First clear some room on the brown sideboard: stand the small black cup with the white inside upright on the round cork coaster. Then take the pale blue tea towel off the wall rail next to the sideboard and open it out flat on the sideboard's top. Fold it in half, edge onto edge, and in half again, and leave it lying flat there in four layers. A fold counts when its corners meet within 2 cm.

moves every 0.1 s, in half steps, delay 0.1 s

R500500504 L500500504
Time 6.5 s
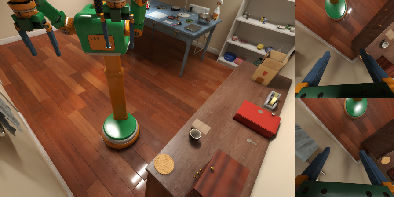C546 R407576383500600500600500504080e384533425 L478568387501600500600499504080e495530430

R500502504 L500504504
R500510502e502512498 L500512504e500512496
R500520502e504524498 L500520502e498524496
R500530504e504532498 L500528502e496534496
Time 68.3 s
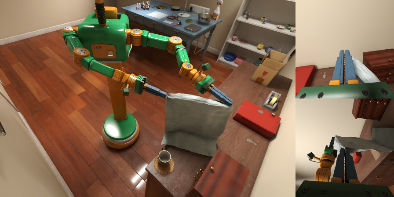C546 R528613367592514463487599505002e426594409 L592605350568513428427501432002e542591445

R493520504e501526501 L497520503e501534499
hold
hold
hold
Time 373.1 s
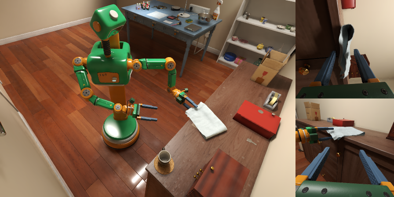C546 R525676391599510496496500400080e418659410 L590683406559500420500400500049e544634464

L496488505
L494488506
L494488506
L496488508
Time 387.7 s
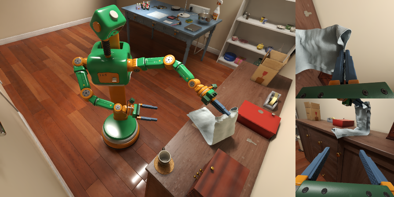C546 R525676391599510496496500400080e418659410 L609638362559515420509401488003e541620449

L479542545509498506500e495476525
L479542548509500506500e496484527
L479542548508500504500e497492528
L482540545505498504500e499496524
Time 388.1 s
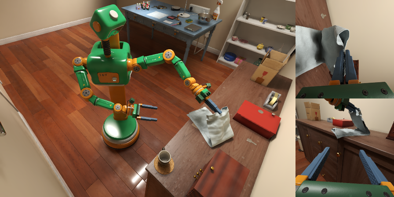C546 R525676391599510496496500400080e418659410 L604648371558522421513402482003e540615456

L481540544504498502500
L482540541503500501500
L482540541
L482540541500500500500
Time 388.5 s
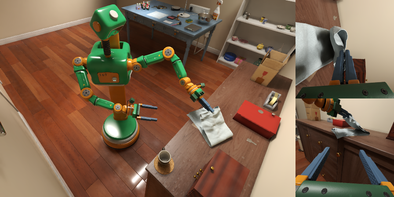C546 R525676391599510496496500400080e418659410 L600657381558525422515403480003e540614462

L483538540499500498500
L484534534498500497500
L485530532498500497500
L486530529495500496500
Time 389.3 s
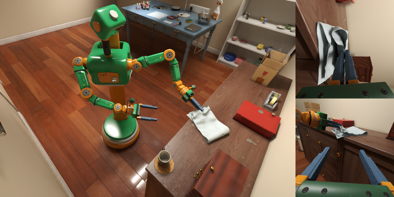C546 R525676391599510496496500400080e418659410 L594672394558518421511402485003e541619466

L492514517496500498500
L492512517
L493512514498500497500
L492512513
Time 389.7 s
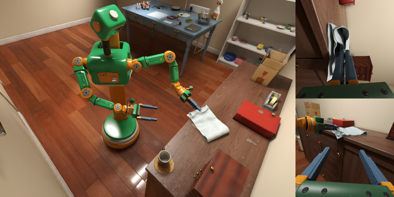C546 R525676391599510496496500400080e418659410 L593675398559515420509401488003e542621466

L493510512499500498500
L495508511497500499500
L496506508
hold
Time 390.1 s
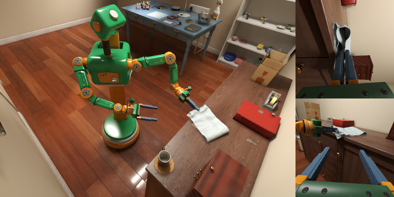C546 R525676391599510496496500400080e418659410 L592678400559513420507401490003e543624465

hold
hold
L498496501498498504500
L498494501492498510500
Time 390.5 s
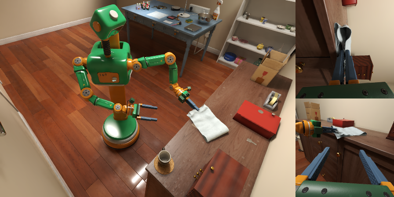C546 R525676391599510496496500400080e418659410 L592678400559513420508401490003e543624465

L499492498489498517500
L499490498488496522500
L498488501487496523500
L498488501485496524500
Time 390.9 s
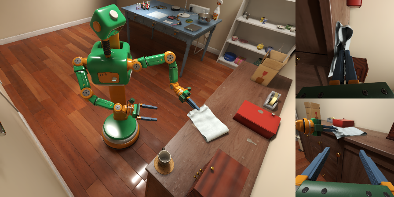C546 R525676391599510496496500400080e418659410 L592677400559515421522403499003e542622466

L499490498487496523500
L499490498486496522500
L498492501488496518500
L498494501492496513500
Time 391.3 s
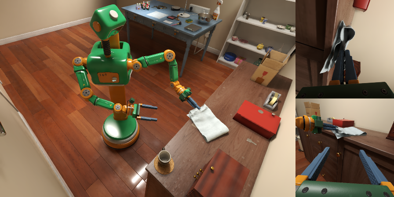C546 R525676391599510496496500400080e418659410 L592675399559516421539408510003e541620467

L498496501496498508500
hold
hold
L497494499496500505500
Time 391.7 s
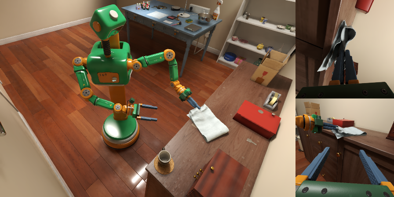C546 R525676391599510496496500400080e418659410 L592674399559517421543411513003e541620468

L498492497492498510500
L498490497488496515500
L498488497484496520500
L498486494484496523500e497492499
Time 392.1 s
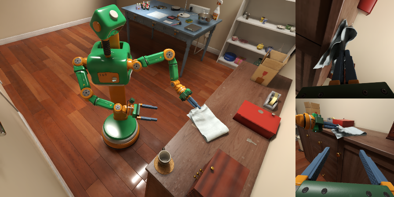C546 R525676391599510496496500400080e418659410 L592673399559517421551416520003e541619469

L498486494484496523500
L497486495483496521500
L497488495484496520500
L498490497487496516500
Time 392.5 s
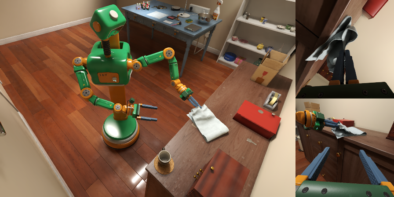C546 R525676391599510496496500400080e418659410 L592670397558517421564429531003e540618469

L499490498489496512500
hold
L498498501499500503500
hold
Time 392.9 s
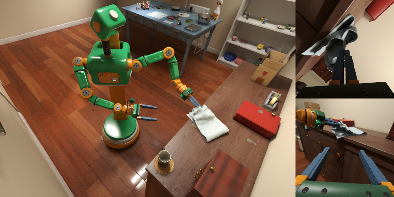C546 R525676391599510496496500400080e418659410 L592669396558517421568437536003e540618470

hold
hold
L497500502503500493500
L498500504506502484500
L499502503511504476500
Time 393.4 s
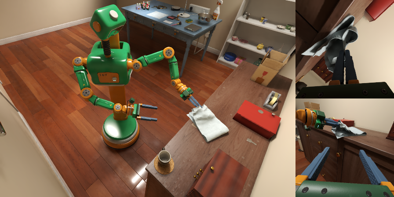C546 R525676391599510496496500400080e418659410 L592669396559517421567435536003e540617470

L498504501514504471500
L497504502514504471500
L498504504514504471500
L498504504516502470500
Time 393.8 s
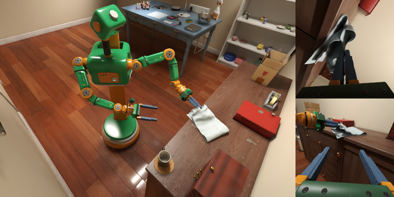C546 R525676391599510496496500400080e418659410 L592670397559513421553420527003e541619468

L498502504515502468500
L498502501513504470500
L498504501514504471500
L498504504516504470500
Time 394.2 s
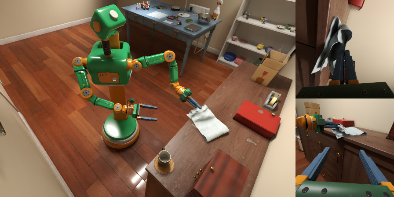C546 R525676391599510496496500400080e418659410 L592671397560508421533407516003e542622466

L498504504514504471500
L497502502511502476500
L497502502508502483500
L498500501505502489500
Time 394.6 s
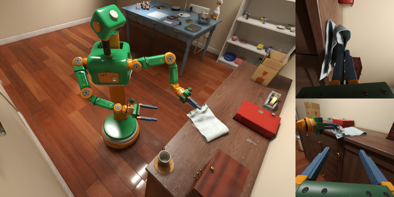C546 R525676391599510496496500400080e418659410 L592672397560504420513401505003e543624465

hold
L497498502
hold
hold
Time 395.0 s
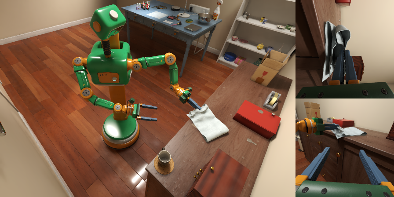C546 R525676391599510496496500400080e418659410 L592672397559503419509400502003e543625465

hold
L498496501500500500507
L498492501
L499492503500500500508
L501492502
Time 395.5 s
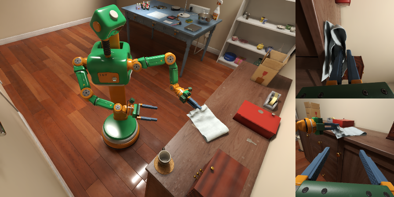C546 R525676391599510496496500400080e418659410 L592672397559504419509400502010e543624465

L500492500500500500504
L497494499
L496494501
L492496498
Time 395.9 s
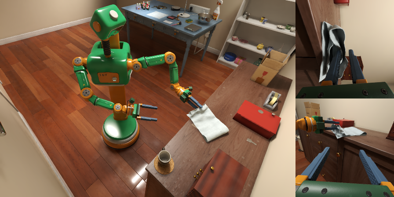C546 R525676391599510496496500400080e418659410 L593670397559504419509400502021e542623465

L488498496
L488498496
L488500496
L488500496
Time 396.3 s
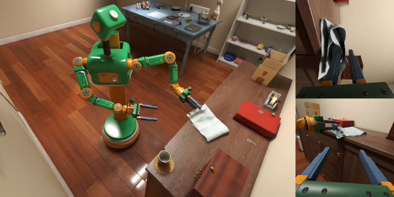C546 R525676391599510496496500400080e418659410 L591670396559504420509400502021e542623465

L488500496
L489498498
L492498498
L494498499
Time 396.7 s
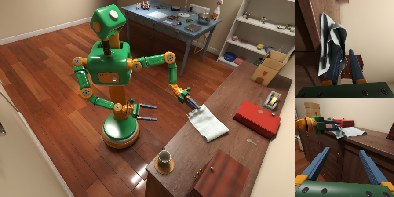C546 R525676391599510496496500400080e418659410 L589670395559504420509400502021e542623465

hold
hold
L498502501500500500493
L498506501500500500487
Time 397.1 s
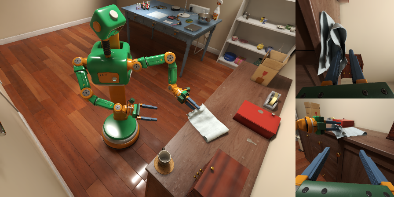C546 R525676391599510496496500400080e418659410 L588670395559504420509400502021e542623465

L497508502
L497506502500500500495
L499502503
L499500503
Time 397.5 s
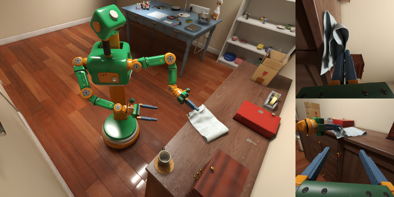C546 R525676391599510496496500400080e418659410 L588672395559504420509400502003e543624465

hold
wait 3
L497500502496498505500
L498500504492498510500
L501500504489498517500
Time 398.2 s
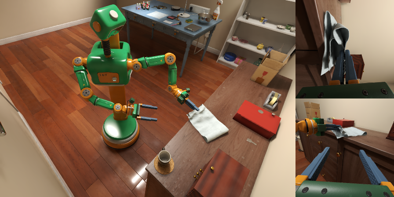C546 R525676391599510496496500400080e418659410 L588672395560504420511401503003e543624465

L501500504488498522500
L499498506487498523500
L499498506487498523500
L501500504487498523500
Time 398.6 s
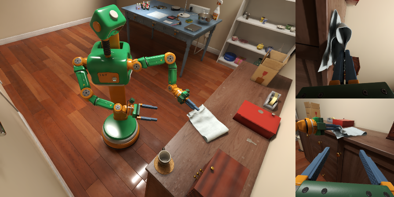C546 R525676391599510496496500400080e418659410 L589673395560506420526404512003e542624466

L501500504487498523500
L500500507487498523500
L500498507487498523500
L501498504489498519500
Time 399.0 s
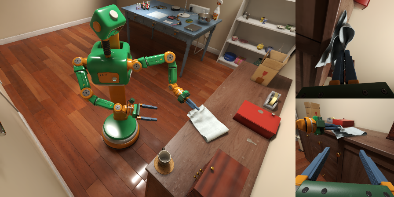C546 R525676391599510496496500400080e418659410 L589673396560509420542412522003e542623467

L499500503492498513500
hold
L497498502499500503500
L497498502
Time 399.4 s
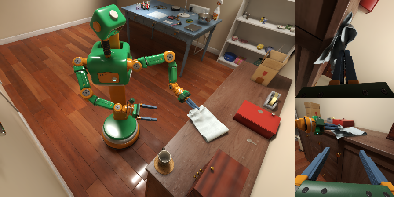C546 R525676391599510496496500400080e418659410 L590673397559510420551419528003e542622467

hold
hold
L497500502498500501500
L496502505
L496504508497500502500
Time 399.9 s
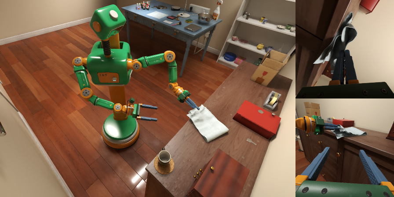C546 R525676391599510496496500400080e418659410 L589673397559511420552419528003e542622467

L494506509496498505500
L494508509494498506500
L494506509
L494504506501502497500
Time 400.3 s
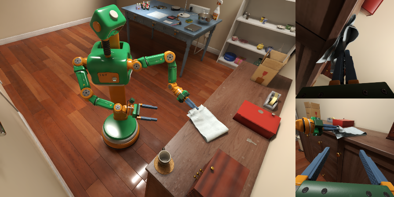C546 R525676391599510496496500400080e418659410 L589675398560510420554422531003e542623467

L496504505506502491500
L498504504512502482500
L497502502517502475500
L497502502519502471500
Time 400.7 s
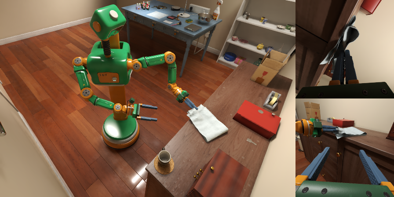C546 R525676391599510496496500400080e418659410 L588676399559510420549417526003e542624467

L497502502519504471500
L498502501519504471500
L498502501519504471500
L497502502519504471500
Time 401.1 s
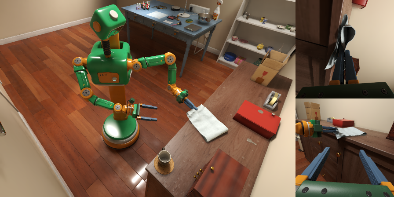C546 R525676391599510496496500400080e418659410 L588677399559508420529405512003e543625466

L498502501518502473500
L501502497514502478500
L502500496511502483500
L502500496509502484500
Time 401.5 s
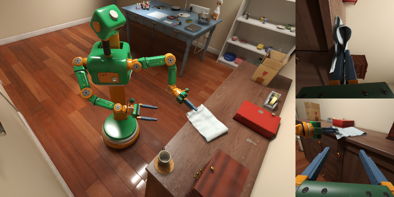C546 R525676391599510496496500400080e418659410 L588678399559507420510400499003e543626465

L501502494510502486500
L503502493510500486500
L504500495510500486500
L504500495510502486500
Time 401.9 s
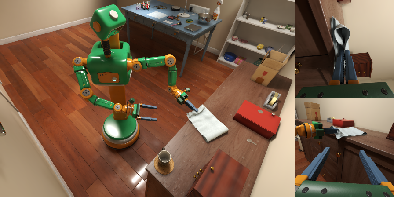C546 R525676391599510496496500400080e418659410 L589678397559506420498400491003e543627464

L504500495510502486500
L502502496508500490500
L501502497506500494500
L499498498504500495500
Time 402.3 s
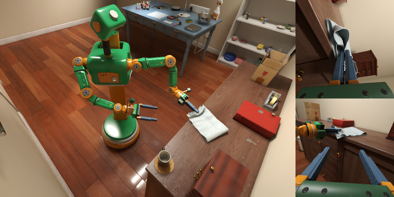C546 R525676391599510496496500400080e418659410 L591679396559507420489402484003e544628463

hold
hold
hold
L498500504501500502500
L496500505505500504500
